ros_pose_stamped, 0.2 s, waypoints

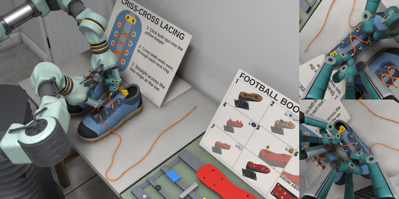R 477 32 135, 55 36 -75, -37 -71 -60, 18, tips 0 24 115, 12 7 147, -12 7 146. L 534 88 121, 18 -30 -94, -92 -39 -6, 9, tips 0 -27 101, 5 2 143, -5 2 144. Base. Camera 543 -878 1000, 9 71 -70, 99 -13 0
right_pose: {position: {x: 0.4772, y: 0.0322, z: 0.1354}, orientation: {x: -0.896, y: 0.272, z: -0.224, w: 0.269}}
right_gripper: {position: 0.0183}
right_thumb: {thumb_x: 0.0000, thumb_y: 0.0241, thumb_z: 0.1146}
right_index: {index_x: 0.0120, index_y: 0.0068, index_z: 0.1467}
right_middle: {middle_x: -0.0117, middle_y: 0.0069, middle_z: 0.1464}
left_pose: {position: {x: 0.5339, y: 0.0876, z: 0.1213}, orientation: {x: 0.818, y: -0.547, z: 0.162, w: 0.074}}
left_gripper: {position: 0.0095}
left_thumb: {thumb_x: 0.0000, thumb_y: -0.0274, thumb_z: 0.1005}
left_index: {index_x: 0.0054, index_y: 0.0016, index_z: 0.1432}
left_middle: {middle_x: -0.0049, middle_y: 0.0015, middle_z: 0.1435}
base: {forward: 0.0000, left: 0.0000, turn_left: 0.000}

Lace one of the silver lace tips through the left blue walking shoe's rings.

right_pose: {position: {x: 0.4791, y: 0.0197, z: 0.1425}, orientation: {x: -0.931, y: 0.192, z: -0.175, w: 0.255}}
right_gripper: {position: 0.0187}
right_thumb: {thumb_x: 0.0000, thumb_y: 0.0239, thumb_z: 0.1147}
right_index: {index_x: 0.0126, index_y: 0.0070, index_z: 0.1469}
right_middle: {middle_x: -0.0116, middle_y: 0.0069, middle_z: 0.1464}
left_pose: {position: {x: 0.5330, y: 0.0904, z: 0.1282}, orientation: {x: 0.817, y: -0.538, z: 0.205, w: 0.002}}
left_gripper: {position: 0.0175}
left_thumb: {thumb_x: 0.0000, thumb_y: -0.0275, thumb_z: 0.1005}
left_index: {index_x: -0.0112, index_y: 0.0018, index_z: 0.1337}
left_middle: {middle_x: 0.0109, middle_y: 0.0055, middle_z: 0.1331}
base: {forward: -0.0001, left: 0.0000, turn_left: -0.001}
